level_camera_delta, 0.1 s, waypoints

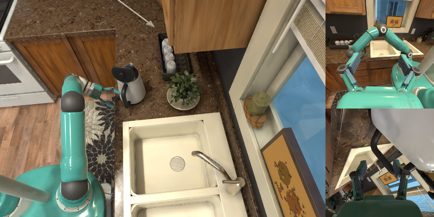R -272 972 631, 85 50 -16, 47 -57 68, 69. L -698 690 478, 100 7 -6, -6 -1 -100, 96. Camera 2009, -2 86 51, 100 2 0

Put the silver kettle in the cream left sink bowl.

R522507496501499500500 L500500500
